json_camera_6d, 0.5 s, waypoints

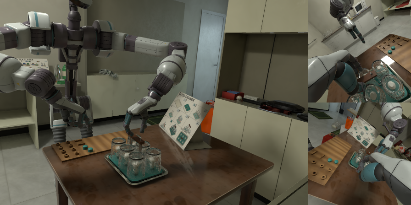R -350 128 951, -7 97 24, 84 -7 54, 0, tips 44 96 117, 40 136 150, 7 50 80. L -84 131 1040, -7 97 25, 82 -8 56, 40, tips 21 -28 153, 34 -89 155, 9 -89 155. Base. Camera 572, 7 -97 -24
{"right": {"position": [-0.350, 0.128, 0.951], "rotation": [-0.543, -0.237, 0.806, 0.837, -0.070, 0.543], "gripper": 0.000, "thumb": [0.044, 0.096, 0.117], "index": [0.040, 0.136, 0.150], "middle": [0.007, 0.050, 0.080]}, "left": {"position": [-0.084, 0.131, 1.040], "rotation": [-0.562, -0.248, 0.789, 0.824, -0.085, 0.561], "gripper": 0.040, "thumb": [0.021, -0.028, 0.153], "index": [0.034, -0.089, 0.155], "middle": [0.009, -0.089, 0.155]}, "base": [0.000, 0.000, 0.000]}

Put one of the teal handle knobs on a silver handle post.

{"right": {"position": [-0.349, 0.128, 0.951], "rotation": [-0.543, -0.236, 0.806, 0.837, -0.070, 0.543], "gripper": 0.000, "thumb": [0.044, 0.095, 0.117], "index": [0.040, 0.136, 0.150], "middle": [0.007, 0.050, 0.080]}, "left": {"position": [-0.083, 0.128, 1.038], "rotation": [-0.562, -0.250, 0.788, 0.824, -0.084, 0.561], "gripper": 0.041, "thumb": [0.022, -0.027, 0.153], "index": [0.034, -0.089, 0.155], "middle": [0.009, -0.088, 0.155]}, "base": [0.000, 0.000, 0.000]}
